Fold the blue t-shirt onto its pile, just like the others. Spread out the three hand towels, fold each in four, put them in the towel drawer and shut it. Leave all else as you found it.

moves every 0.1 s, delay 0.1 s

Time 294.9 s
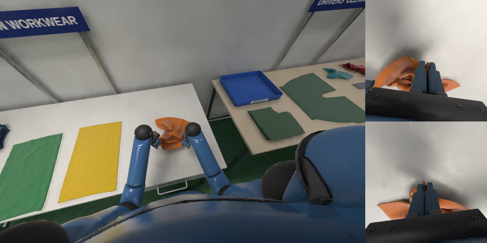C555 R508682336494599515445509417007e546650260 L460675333507597524419491558008e446649247 E488555

R496465516507501503500 L488473514506499501500
R495463518507501503500 L487470514506498501500
R494462519509501503500 L487468515506498501500
R494460520511500504500 L487466516507499500500
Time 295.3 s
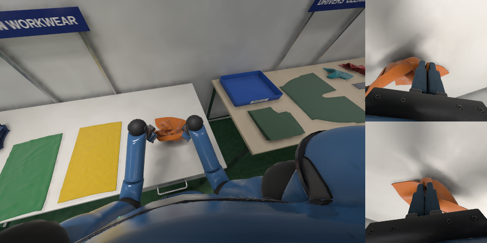C555 R506667343490596526443515419007e543649265 L455663339505594533418485555008e445648251 E488555

R494459521511500505500 L487464516508499500500
R494459521511501505500 L487463516509498501500
R494459521511501504500 L487462516510498501500
R494459522510501504500 L487462516511499501500
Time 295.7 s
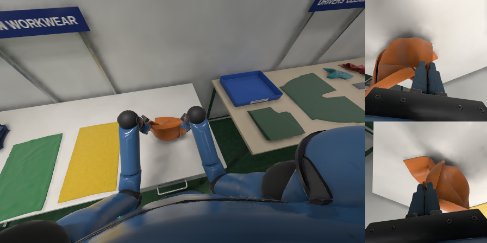C555 R504649352484590541441524423006e540647272 L450647346504590544417478551008e445646259 E488555

R494460522509501504500 L487463516511499501500
R494461521509501504500 L487464515510498501500
R495463520509501503500 L488465514509498501500
R495465519508501503500 L489467514508498501500
